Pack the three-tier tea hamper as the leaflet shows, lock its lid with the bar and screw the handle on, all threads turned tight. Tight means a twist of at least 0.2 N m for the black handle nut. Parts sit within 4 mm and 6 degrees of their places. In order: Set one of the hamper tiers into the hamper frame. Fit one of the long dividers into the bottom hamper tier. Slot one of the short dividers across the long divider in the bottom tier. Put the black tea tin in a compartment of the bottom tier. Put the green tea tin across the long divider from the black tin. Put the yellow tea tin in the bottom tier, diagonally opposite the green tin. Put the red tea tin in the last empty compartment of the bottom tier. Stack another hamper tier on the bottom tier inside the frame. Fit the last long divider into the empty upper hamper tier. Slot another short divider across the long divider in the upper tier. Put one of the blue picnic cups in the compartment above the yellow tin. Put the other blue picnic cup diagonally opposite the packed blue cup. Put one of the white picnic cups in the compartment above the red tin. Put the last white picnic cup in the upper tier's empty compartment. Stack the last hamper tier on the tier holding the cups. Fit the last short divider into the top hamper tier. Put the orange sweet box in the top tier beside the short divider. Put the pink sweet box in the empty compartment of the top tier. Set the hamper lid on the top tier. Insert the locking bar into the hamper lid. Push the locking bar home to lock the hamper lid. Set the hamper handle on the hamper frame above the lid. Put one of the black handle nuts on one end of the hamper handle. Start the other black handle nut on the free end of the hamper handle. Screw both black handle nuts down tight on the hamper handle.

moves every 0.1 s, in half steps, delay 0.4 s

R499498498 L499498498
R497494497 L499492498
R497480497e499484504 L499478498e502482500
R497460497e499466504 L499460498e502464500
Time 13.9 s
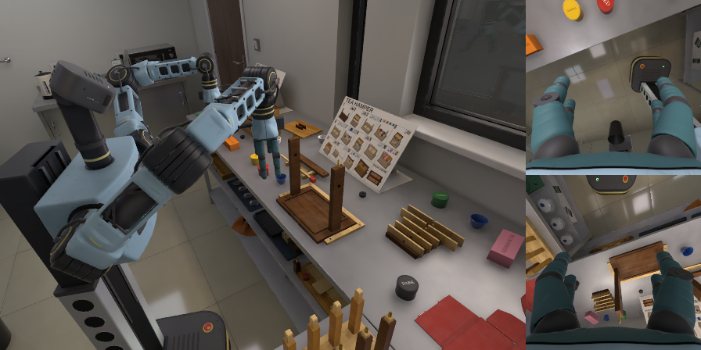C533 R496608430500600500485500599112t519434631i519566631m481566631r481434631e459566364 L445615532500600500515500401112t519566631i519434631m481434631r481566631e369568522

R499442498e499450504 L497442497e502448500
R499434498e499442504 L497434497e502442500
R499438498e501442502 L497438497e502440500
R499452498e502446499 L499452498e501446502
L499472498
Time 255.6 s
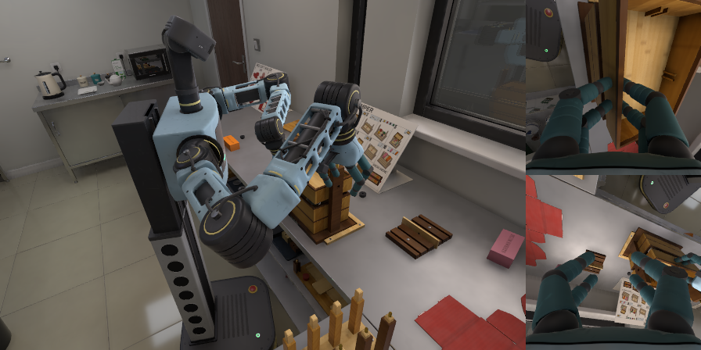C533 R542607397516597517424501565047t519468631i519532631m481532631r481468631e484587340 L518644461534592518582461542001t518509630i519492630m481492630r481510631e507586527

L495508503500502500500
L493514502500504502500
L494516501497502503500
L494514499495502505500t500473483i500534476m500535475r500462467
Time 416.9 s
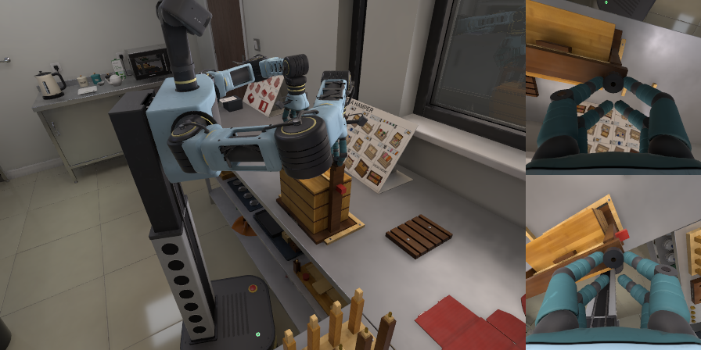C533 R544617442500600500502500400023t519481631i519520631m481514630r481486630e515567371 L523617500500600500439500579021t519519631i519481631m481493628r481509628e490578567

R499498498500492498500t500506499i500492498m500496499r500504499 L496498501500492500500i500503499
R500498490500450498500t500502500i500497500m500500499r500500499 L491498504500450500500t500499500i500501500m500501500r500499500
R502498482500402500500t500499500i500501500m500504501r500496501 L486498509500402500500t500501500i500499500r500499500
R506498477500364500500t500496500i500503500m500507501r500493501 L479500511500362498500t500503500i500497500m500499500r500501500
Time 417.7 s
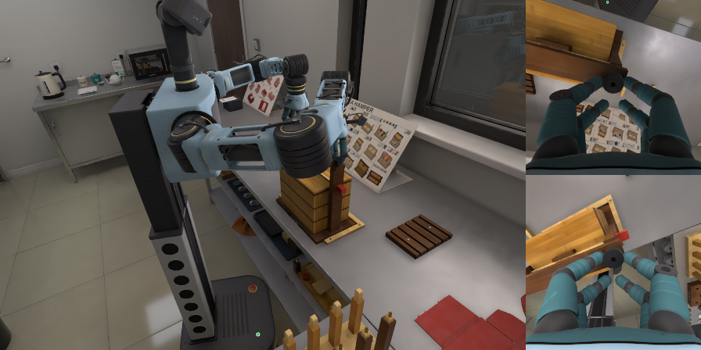C533 R544617441500600500517500401023t519481632i519520631m481511628r481489628e514567370 L523617500500600500428500569024t519520632i519480632m481486630r481516630e489578567

R524500494500332500500i500500501m500505501r500495501 L476498490500334500500t500499500
R525500500500332500500m500504501r500496501 L477500484500334500500
R523500506500332498500i500501500m500503501r500497501e510508517 L480500481500334500500r500501500
R520498513500334498500e511502521 L485500476500332500500
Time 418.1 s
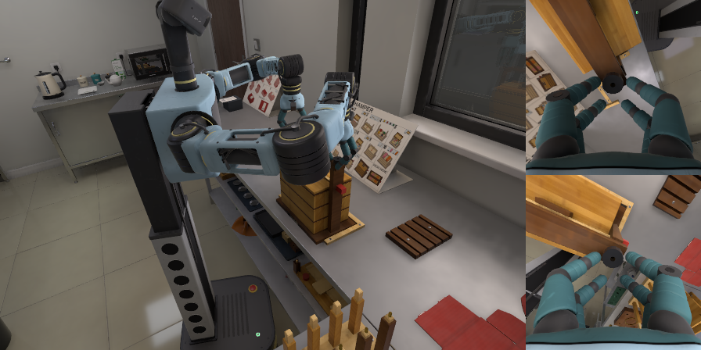C533 R546617438500600500585500447032t519476631i519524631m481518630r481482630e514569369 L519617501500600500400500492033t519525631i519475632m481480630r481521630e487577569

R517500516500334498500 L492498475498332500500
R513498522499334498500m500501500r500499500 L496498472498332500500e514482483
R509500523498334500500 L502498474498334500500
R504498526500334500500 L508500475500334500500
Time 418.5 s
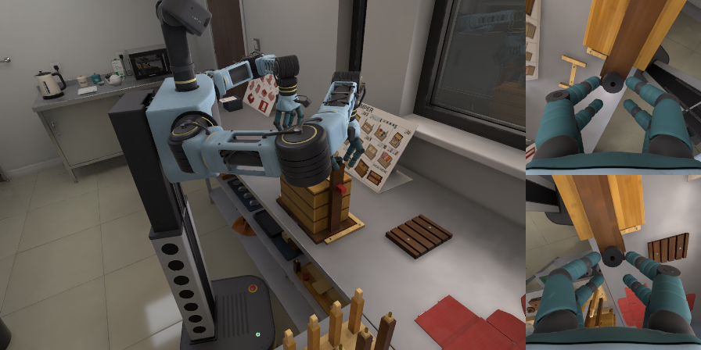C533 R550617437500600500594500533032t519476631i519524631m481523631r481477631e515571370 L516617499500600500444500417032t519524631i519475632m481477631r481523631e487575569

R498500526500334500500 L513500479500334500500
R492500525500332500500e508502518 L518500484500332500500
R486498523500332498500 L519498488500334500500
R481498520500334498500 L522498495500334500500e507484487
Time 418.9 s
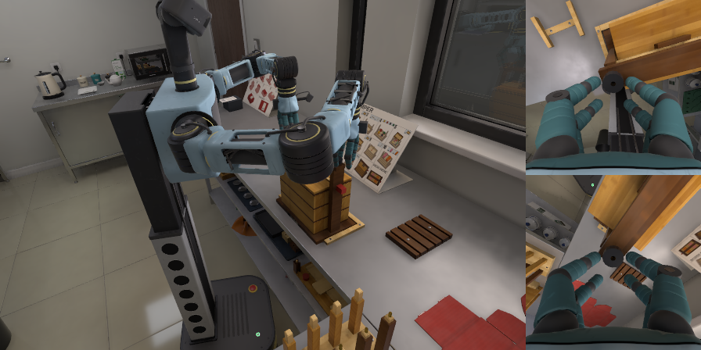C533 R553617440500600500534500594032t519476631i519524631m481524631r481476631e516571373 L515617495500600500529500404032t519524631i519475632m481476631r481524631e489572567

R475498517500334500500 L523498499500334500500e504484491
R472500512500334500500 L524498504500332498500e499480498
R472500506500334500500 L522500510500332498500
R471500499500334500500 L519498515500334498500
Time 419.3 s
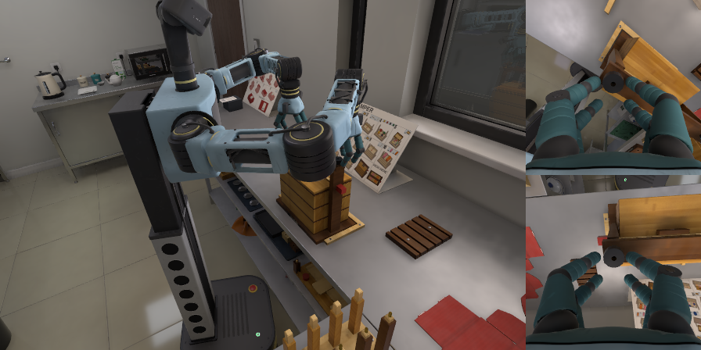C533 R552617444500600500449500586032t519476631i519524631m481524631r481476631e518572376 L518617493500600500593500462032t519524631i519475632m481476631r481524631e492570564

R473498493500334500500e495506486 L514500520500334500500
R474498488500334500500e495506486 L509498523500334500500
R477498484500342500500e494504484 L505500524500342500500
R482500488500382500500 L502498517500382500500
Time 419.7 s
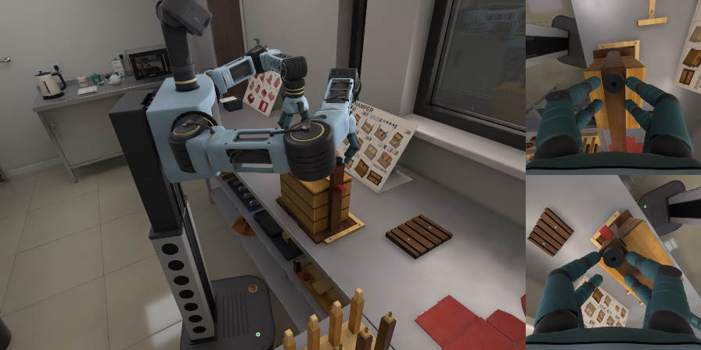C533 R549617446500600500401500514032t519476631i519524631m481524631r481476631e518573377 L522617493500600500588500548032t519524631i519475632m481476631r481524631e492567563

R490500491500430500500
R495500497
hold
hold
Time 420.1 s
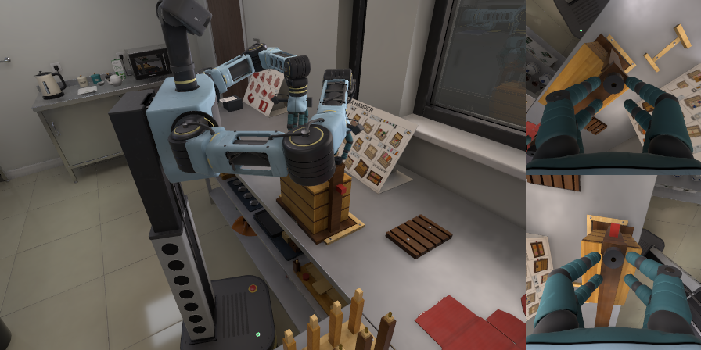C533 R545617445500600500426500433032t519476631i519524631m481524631r481476631e517574375 L524617496500600500519500598032t519524631i519475632m481476631r481524631e490566564

hold
Rt500506500i500495500m500495500r500505500 Lt500495500i500506499m500505500r500495500
hold
Rm500495500r500505500 Lt500495500i500506500m500505500
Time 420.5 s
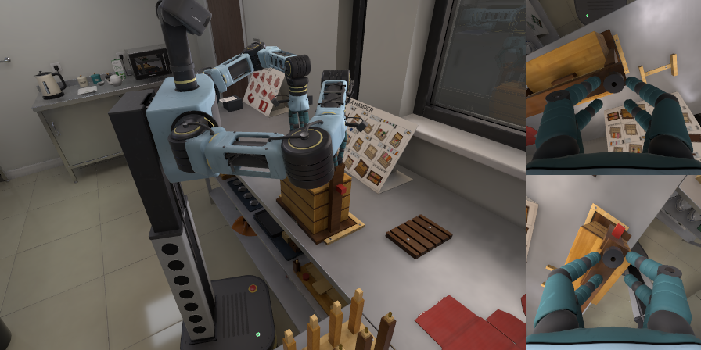C533 R544617444500600500450500414032t519476631i519524631m481524631r481476631e517575374 L524617497500600500489500599032t519524631i519475632m481476631r481524631e489565565

Rt500501500i500499500m500499500r500501500 Lt500499499i500502499m500502499r500498499
Rt500504498i500494498m500495498r500505498 Lt500495498i500507498m500506498r500494498
Rt500508497i500488496m500489496r500511496 Lt500491497i500513495m500512496r500488496
R498498500500508498500t500511496i500484494m500485494r500515494 L498500500500508498500t500490496i500515494m500514495r500486495
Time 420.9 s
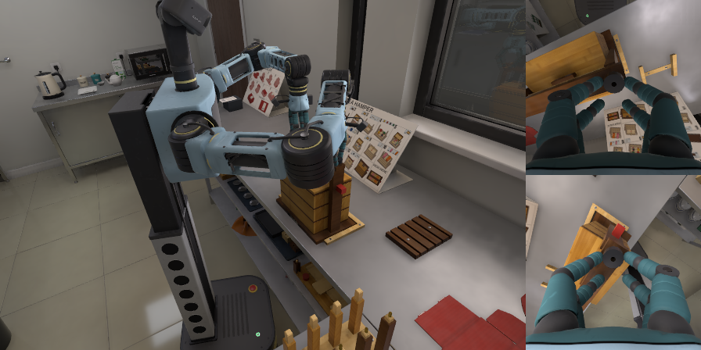C533 R544617444500600500450500414025t519480631i519521631m481520631r481480631e517575374 L524617497500600500489500599025t519521631i519480631m481480631r481520631e489565565

R503498505500550498500 L498498493500548498500m500510496r500490496
R507496512500598498500t500511496i500484494m500492497r500508497 L496498485500596498500t500488496i500516494m500507497r500493497
R515496514500638500500m500497499r500503499e509490523 L491498479500636500500t500489497i500517494r500496499
R520496513500656500500t500510497i500485495m500498500r500502500e507488520 L487498476500656500500
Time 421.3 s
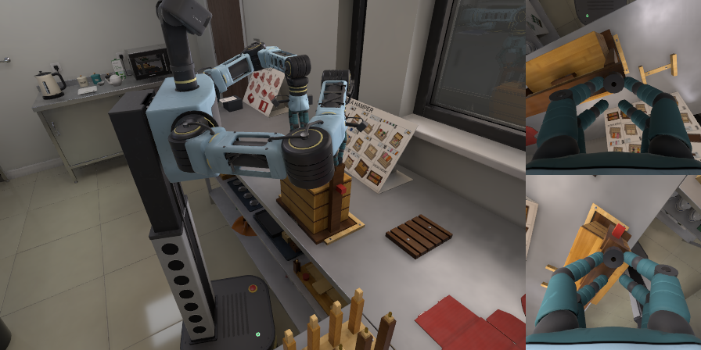C533 R544617444500600500450500414022t519481631i519519631m481514629r481486629e517575374 L524617497500600500489500599022t519519631i519481631m481487629r481513629e489565565

R523496508500664500500i500486495m500499500r500501500e506488518 L482498479500664500500
R524496504500666498500t500509497e505492514 L478498482500666500500t500490497i500516494m500502499r500498499
R523498497500666498500t500508498i500487496m500500501r500500501e502496507 L474498488500666500500t500491497i500514495m500501500r500499500
R522498493500666498500t500506498i500489497m500502501r500498501e501494504 L471498491502666500500t500492498i500513496m500500501r500501500
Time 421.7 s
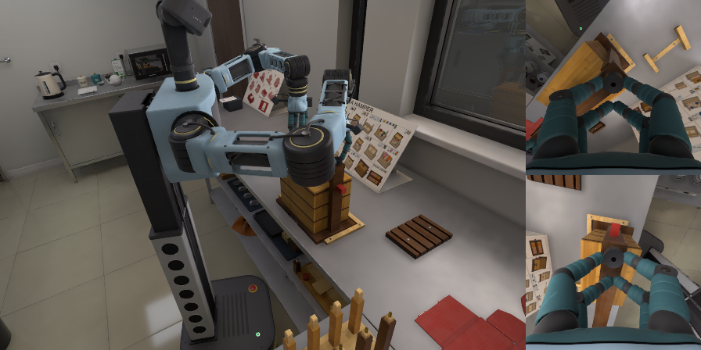C533 R546617446500600500415500447021t518482630i519519630m481507626r481493626e518574375 L524617495500600500536500593021t519518630i519481630m481494626r481507627e490566564

R520498486500666500500i500490497m500503501r500497501e499496498 L472498497502666500500i500512497m500499501
R516498483500666500500t500504498i500491497m500504501r500496501e497494495 L470498503500666500500t500492498i500511497r500502501
R511498478500666500500t500504499i500493498m500505501r500495501e495496488 L473498510500666500500t500493498i500510497m500498501r500502501
R506498477500666500500e493494486 L476500515500666500500t500494498i500509497m500497501r500503501
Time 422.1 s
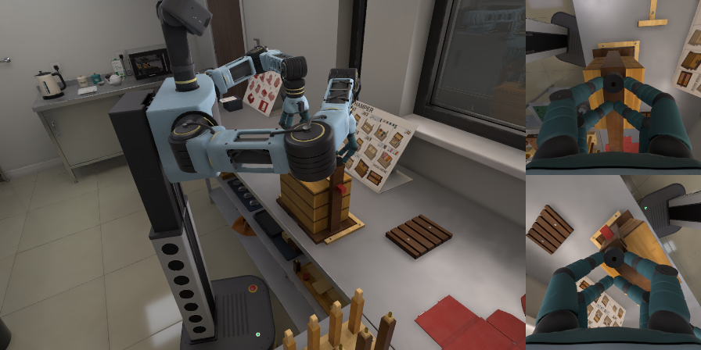C533 R550617446500600500405500532021t518482631i519520631m481507627r481493627e518573377 L521617493500600500595500531021t519519631i519481630m481493627r481507627e492568563

R502498476500666500500t500506499i500490497m500499500r500501500e492492484 L479500520500666500500t500495499i500507498m500495502r500504502
R496498474500668500500t500510497i500486495m500494498r500506498 L484500523502666500500t500496499i500506498r500505502
R490498475500668500500i500485495m500492498r500508498 L488500524500668500500m500496501
R485498478500668500500i500487495m500495498r500505498 L495500528500668500500e483512519
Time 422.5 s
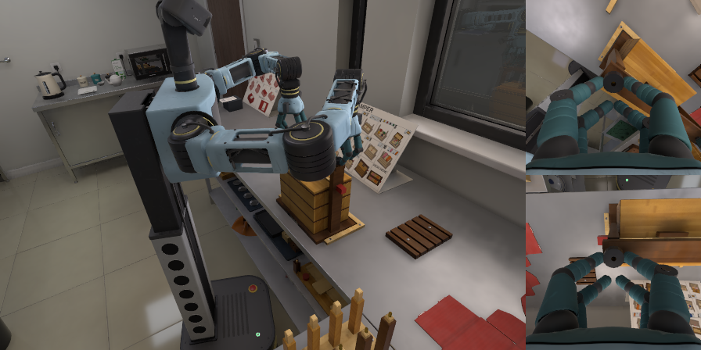C533 R553617443500600500465500594022t518481631i519520631m481511628r481489628e518572376 L517617493500600500584500446022t519519631i519481631m481492628r481509628e491570564

R480498481500666500500t500508497i500489496m500501500r500499500 L500500527500668500500
R477498486500666500500t500506498i500492497m500504501r500496501e488490481 L506500526500666500500i500508498m500501500r500500499
R473498491500666500500t500505498i500495498m500506502r500494502 L511500521502666499500t499494498i500509497m500502499r500498499
R472498495500668500500t500505499 L516498518500666498500i500510497m500503499r500497499
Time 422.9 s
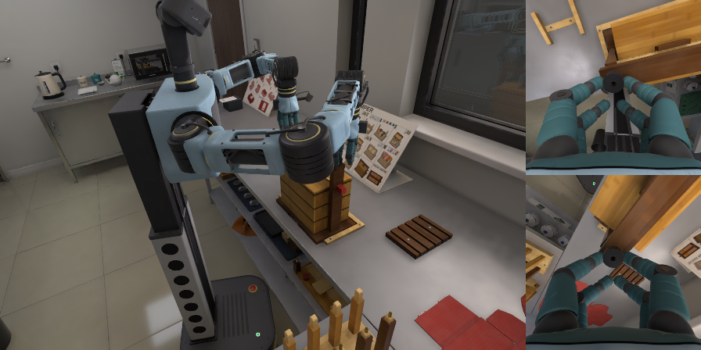C533 R552617440500600500551500586021t518481631i519519631m481507627r481493627e516571373 L515617496500600500511500401022t519519631i519481631m481487629r481513630e489573567

R473498502502668500500t500507498i500493498m500501501r500499501 L520498513502668500500m500503499r500497499
R473498508502668500500t501509497i500488496m500496498r500505498e497490497 L522498510502668500500t500494498i501511496m500503499r500497499e505508497
R476498513502666500500t501511497i499487496m500494498r500506498e499486504 L524500504502668500500e510506494
R479498518500666500500t500510497i499488496e502484509 L523500497500666500500m500501500r500499500e513504491
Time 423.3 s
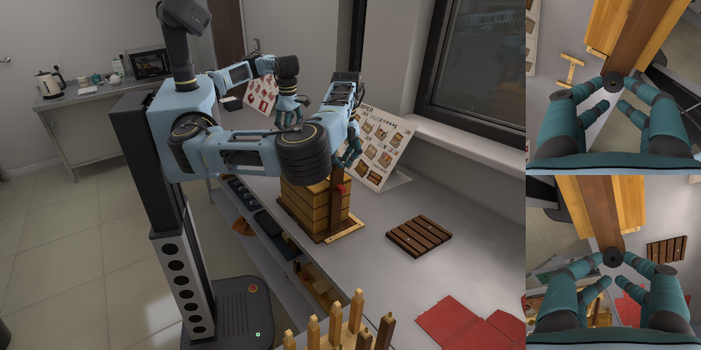C533 R549617437500600500599500515022t518481631i519519631m481511628r481489628e515570370 L516617500500600500430500428022t519519631i519481631m481488629r481513629e487575570

R483498521500666500500t500509497i499489496m500498499r500501499e505486514 L523500491500666500500i500510497m500499500r500501500
R488498524500658500500t500508497i499491497m500501500r500499500e508488518 L519498488500658500500i500509497
R491498518500618500500t500507498i499492498m500503501r500497501 L513498489500618500500t500495499
R495498511500570500500i499493498m500504502r500496502 L506498493500570498500
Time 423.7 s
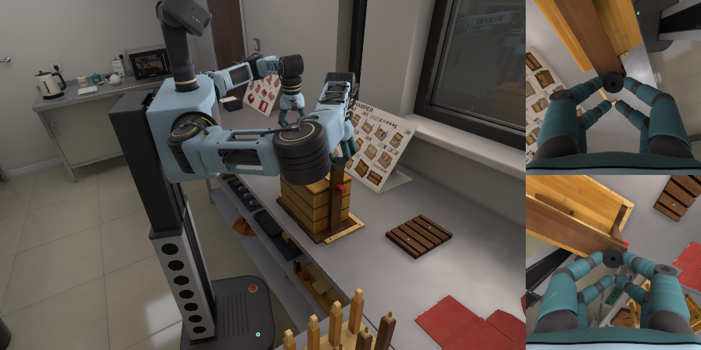C533 R545617438500600500574500433021t519481631i519518630m481508627r481492627e514569369 L520617502500600500400500509022t519519631i519481631m481490628r481510628e487576569

Rt500506499i499492498 Li500511497m500501500r500499500
Rm500502501r500498501 Lt500494498i500511496
Li500511497
Rt501505498i499493498m500502500r500499500 Li500510497m500499500r500501500
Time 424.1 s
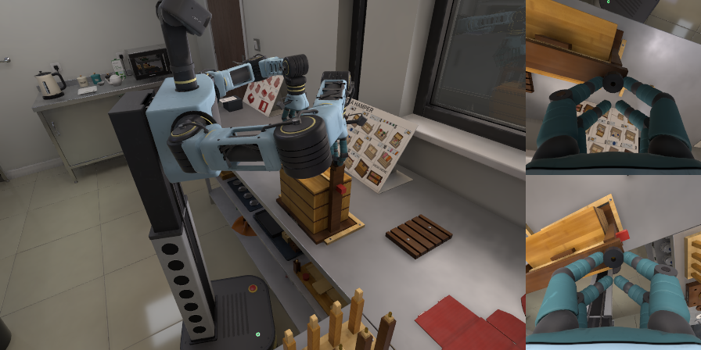C533 R544617442500600500506500400022t518481631i519519631m481509627r481491627e514567371 L523617500500600500435500576022t519519631i519481631m481489628r481511628e489577567

R499500498500492498500t500503499i499496499r500498501 L498500501500492500500t500496499i500507498
R500500492500452498500t500501500i500498500m500501500r500499500 L493500504500452500500t500499500i500502499m500499500r500501500
R502498484500404500500t500499500i500501500 L486500509500404500500t500501500i500499500
R505498479500366500500t500497500i500503500m500502500r500498500e495512486 L479498511500366500500t500503500i500497500m500497500r500503500
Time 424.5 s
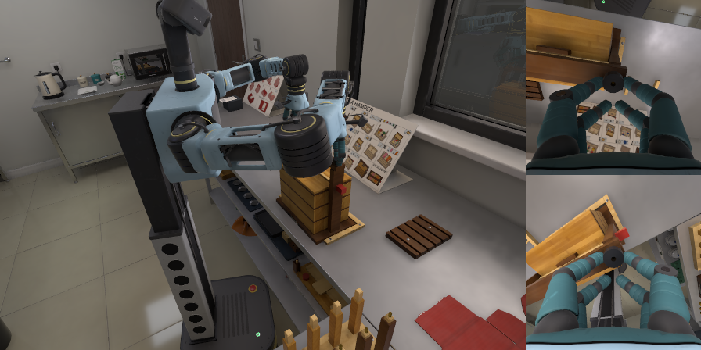C533 R544617442500600500498500400022t518481631i519520631m481511629r481489629e515567371 L523617500501600500442500581022t519519631i519481631m481490628r481510628e490577567

R510500478498346500500t500495500i500505500m500504500r500495500e495512486 L475498510498346500500t500505500i500495500m500495500r500505500
R513500480500338500500t500495499i500506499m500509501r500491501e498508493 L474498506498340500500
R516498483500336500500t500497500i500502500m500509502r500491502e500510498 L471500499498338500500i500498500m500493501r500506501
R521498489500336500500t500499500e503510503 L473500493500336500500m500493502r500507502
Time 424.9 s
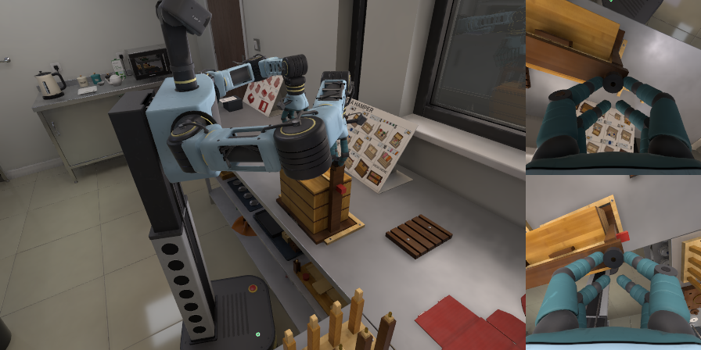C533 R544617441500600500526500403024t518480632i519521631m481513629r481488629e514567371 L522617501501600500421500562024t519520631i519479631m481489628r481511628e489577567

R524500494500336500500m500505501r500495501e506512508 L474500490500336502500m500493502r500507502
R525500500498336500500t500501500m500503501e509506514 L477498484498336500500m500495502
R523500506498334500500 L482498481498336500500m500496501r500504501
R520498511500334498500 L487498478498336500500
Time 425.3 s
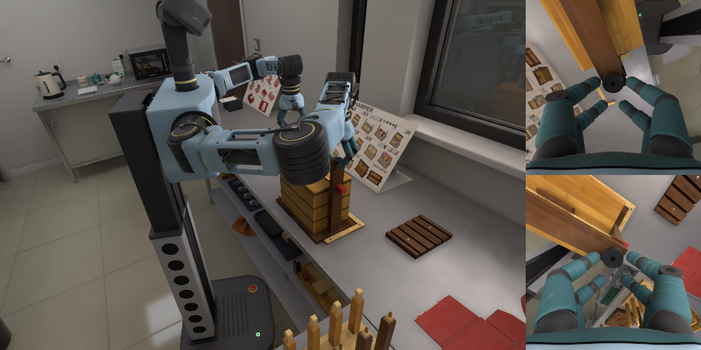C533 R546617438500600500590500456034t518475631i519525631m481520630r481480630e514569369 L519617502501600500402501482032t519524631i519475631m481483629r481517629e487577570

R517498516500334500500 L489500477500338500500e514486485
R514498520500336500500 L496500474500338500500e514480485
R509498523500336500500 L500498473500338500500
R503500523500336498500e511502523 L508498475498336500500
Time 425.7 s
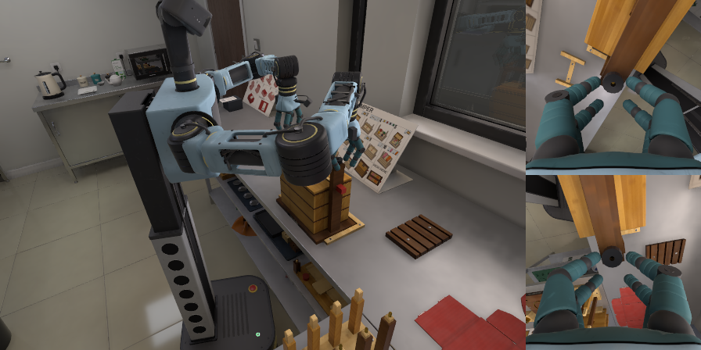C533 R550617438500600500591500541032t518476631i519524631m481524631r481476631e515570370 L516617499501600500450500413033t519524631i519475631m481477631r481523630e487575569

R498500526500336498500 L511498478498336500500
R492500525500336498500 L516500483498336500500
R488498524498336500500 L518500486500336500500
R483498521498334500500e505504512 L522498493500336500500
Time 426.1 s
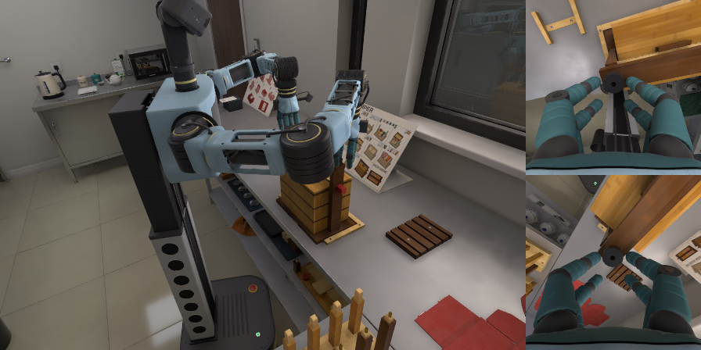C533 R553617441500600500527500596032t518476631i519524631m481524631r481476631e517572373 L515617495500600500534500406033t519524631i519475631m481476631r481524631e489572567

R479498518500334500500e504502509 L523498497500336500500
R474500512500334500500e501502502 L522498501500338500500
R473500508500344500500e501506502 L519500507500346500500
R479498503500384500500e500502500 L515498506500386498500
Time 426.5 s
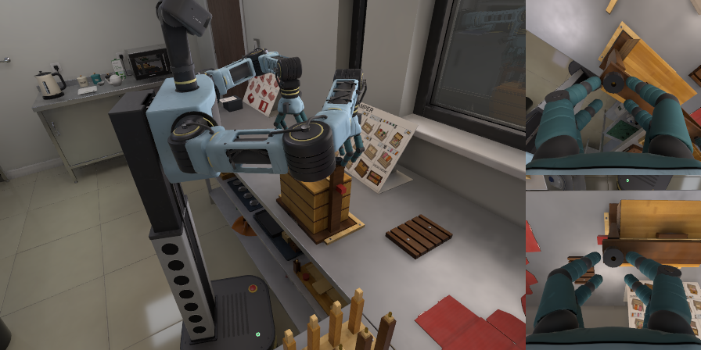C533 R552617445500600500443500582032t518476631i519524631m481524631r481476631e518572376 L518617493500600500594500466033t519524631i519475631m481476631r481524631e491570564

Re501504502 L507498506500432498500
hold
hold
L498500500
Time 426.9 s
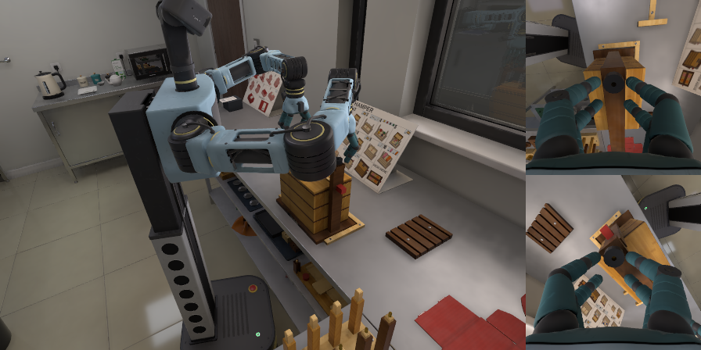C533 R549617447500600500401500510032t518476631i519524631m481524631r481476631e518573377 L522617493500600500588500548033t519524631i519475631m481476631r481524631e492568563

hold
Rt500506500i500495500m500495500r500504500 Lt500495500i500505500m500504500r500496500
hold
Rt500506500i500495500m500495500r500504500 Lt500495500i500505500m500504500r500496500
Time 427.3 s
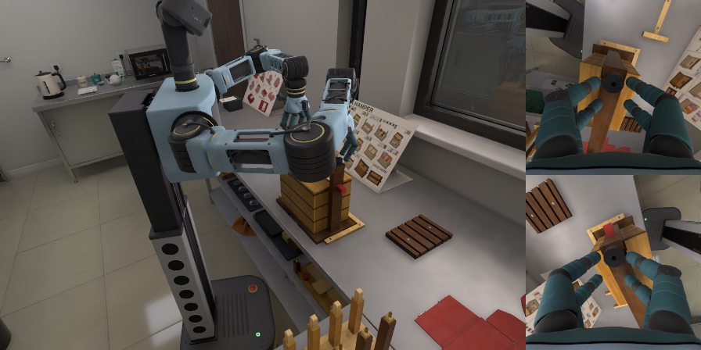C533 R548617447500600500400500491032t518476631i519524631m481524631r481476631e518573377 L523617494500600500576499565033t519524631i519475631m481476631r481524631e492568563

Ri500496500m500496500r500504500 Lt500499500i500502500m500501500r500499500
Rt500504498i500494498m500495498r500505499 Lt500496499i500505499m500504499r500496499
Rt500508497i500488496m500489496r500510497 Lt500492497i500512496m500510497r500490497
R498500500500508500500t500509496i500485494m500488495r500512495 L496498499500508500500t500489496i500516494m500515495r500485495
R504500499500548498500i500486495r500509497 L491498496500548500500
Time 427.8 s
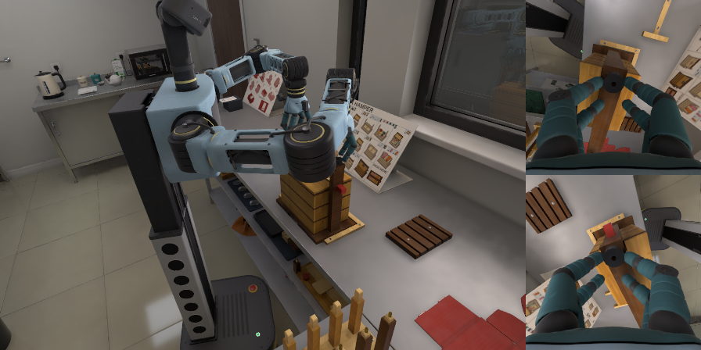C533 R548617447500600500400500491024t518481631i519521631m481520631r481479631e518573377 L523617493500600500576499565025t519520631i519479631m481480631r481520631e492568563

R511500497500596498500t500509497i500485495 L483498492500596500500t500488496i500517494m500509497r500491497
R518498494500636500500i500486496m500498500e501494504 L477498492500636500500t500489497m500504499r500496499
R519498488500656500500i500487496m500500501e501492504 L472498495500654500500t500490497i500514495m500501500r500499500
R518498484500662500500t500508498i500488496m500501501r500499500e499492498 L471498499500660500500t500492498i500513496m500499501r500501501
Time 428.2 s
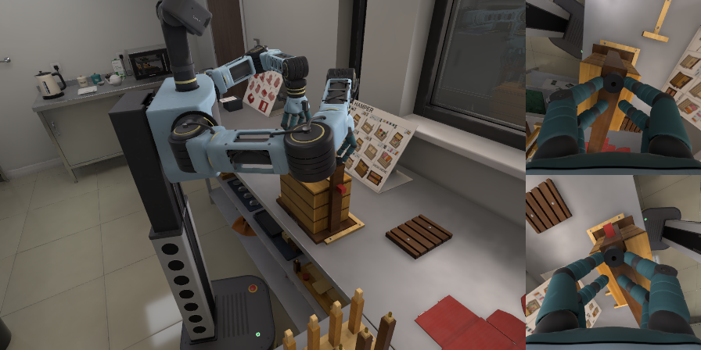C533 R548617447500600500400500491021t518482631i519520631m481511628r481487629e518573377 L523617493500600500577499564021t519519631i519481631m481487629r481513629e492568563

R515500481500664500500t500507498i500489496m500502501r500498501e496492493 L472498506500662500500t500493498i500510497m500497501r500503501
R510500478500666498500i500490497m500503501r500497501 L475498510500664500500t500495499i500508498m500495502r500505502e491510512
R504500474500666498500t500505499i500491498m500504502r500496502 L478500515502664500500t500496499i500506498m500494502r500506502
R498498473500666500500i500492498r500496501 L481500520502664500500i500505498m500494502r500506502
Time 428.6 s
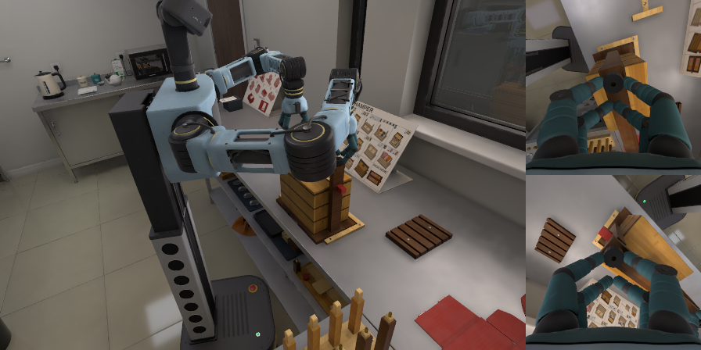C533 R550617446500600500412500548021t518482630i519519631m481507627r481492627e518573377 L520617492500600500599500511021t519518631i519481631m481493627r481507627e492569563

R494500474500666500500m500503501r500497501 L486500523500664500500t500497499r500505501
R489500477502664500500t501504499i500493498r500497501 L491500527500666500500r500503501
R484500480500666500500i500494498m500503501e489496479 L495500528500664500500t499495499i500508498m500501500r500499500
R479500483500666500500r500498501e488492481 L502500525500664500500t499492497i500511496m500505498r500495498e488512514
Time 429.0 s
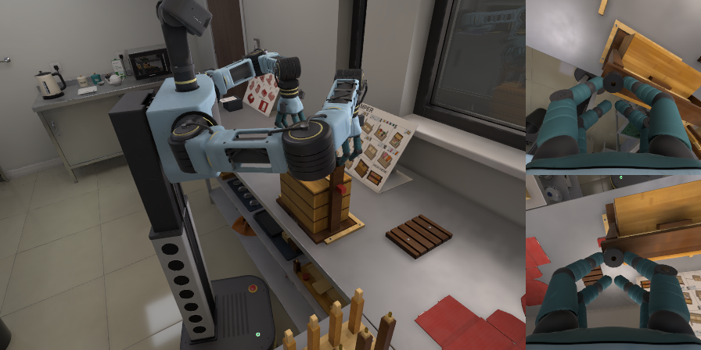C533 R553617443501600500481500598021t518482631i519520631m481509628r481490628e517571375 L517617494500600500573500432022t519519631i519481631m481489629r481511629e491571565

R477500486500666500500t500504499e490490483 L508500525500664500500t500491497i500513496m500507497r500493497e489508512
R473500493500666500500i500493498e491492486 L513498522500666500500m500505498
R472500497500666500500t500505499m500499500e494496490 L516498518500666498500i500512496m500502499r500498499
R472500504502666500500e495492495 L521498513500664498500t500493498i500511497
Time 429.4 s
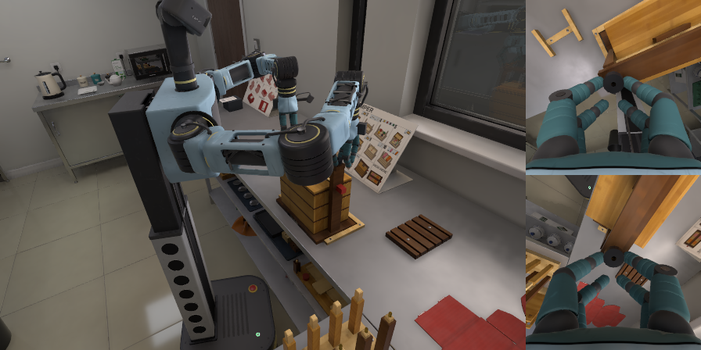C533 R552617439501600500563500578022t519482631i519520631m481512629r481486629e516571372 L515617497500600500494500400022t519519631i519481631m481486630r481515630e488574568

R475500508502666500500e498492500 L523500508500664498500i500510497m500498501r500502501
R478500513500666500500e501490504 L524498502502664499500t499494498
R481500518500666500500t500504499i500495499m500502500r500499500e503486511 L523500497500664500500i500509497m500498501r500502501
R485500521500666500500t500504499i500496499r500498500 L523500491500664500500m500498501r500502501
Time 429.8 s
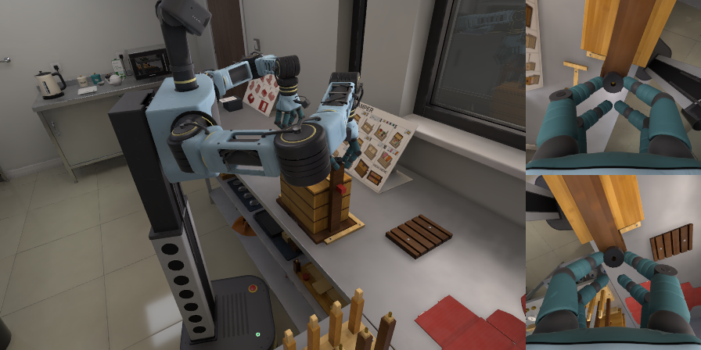C533 R548617437500600500600500500022t519481631i519520631m481514630r481485630e514570369 L517617501500600500419500441021t519518631i519481631m481491627r481509627e487575570

R490500522500658498500t500503499i500497499m500503500 L519500488500656500500t500495499
R492500517500616500500r500498500 L513500489500616498500t500494498i500510497
R494498509500568500500t500504499i500495499m500501500r500499500 L506498491500570498500i500510497m500501500r500499500
R495498503t500507498i500491498m500496499r500504499 Lr500499500
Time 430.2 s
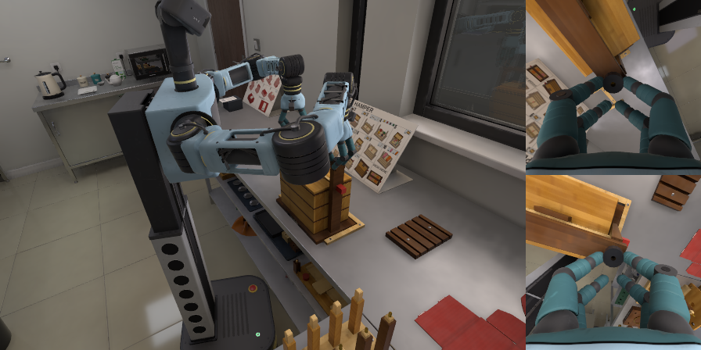C533 R544617439500600500564500423022t518481632i519520631m481513630r481485630e514568369 L521617501500600500403500524022t519518631i519481631m481490628r481510628e488577569

Rt500509497i500488496m500493498r500507498
Rr500507498
Rt500507498i500490497m500497499r500503499
R497498497500494500500t500505499i500493498m500501500r500499500 L494498499500492500500t500496499i500507498m500499500r500501500
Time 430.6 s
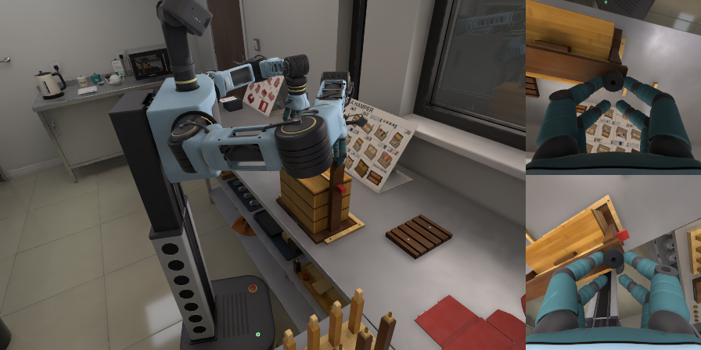C533 R544617442500600500498500400023t518481631i519520631m481515630r481483630e515567371 L524617500500600500442500581021t519518631i519481631m481489629r481511629e490578567

R498498491500454500500t500502500i500498500 L489498503500450500500t500499500i500502500r500501500
R500498484500410500500t500499500i500501500m500503501r500497501 L482500508500402500500t500501500i500499500
R503498478500372500500t500497500i500503500m500504501r500496501e495508486 L475500508500362500500t500503500i500497500m500497500r500503500e485492513
R508500477500354500500t500495500i500505500m500506501r500494501e495508488 L473500508500344500500t500505499i500495499m500495500r500505500e488488514
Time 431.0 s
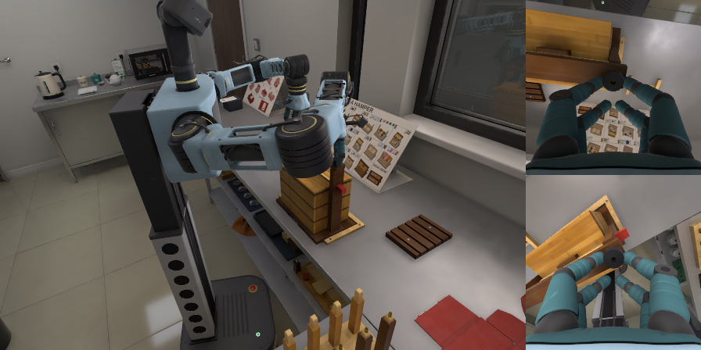C533 R544617442500600500496500400021t518482631i519519631m481510628r481489628e515567371 L524617500500600500444500583021t519518631i519481631m481490629r481511629e490578567

R513500480500348500500t500494499i500506499m500510501r500491501e496506491 L472500504500338500500t500506500i500494500m500489502r500510502
R516500483500346500500t500496499i500503499m500510501r500492501 L473500502500336500500t500503500i500496500m500489502r500510502
R519498488500344500500m500508501r500493501 L474498496498336500500i500499500r500509502
R520498493500344500500m500505501 L475498492498334500500m500495501
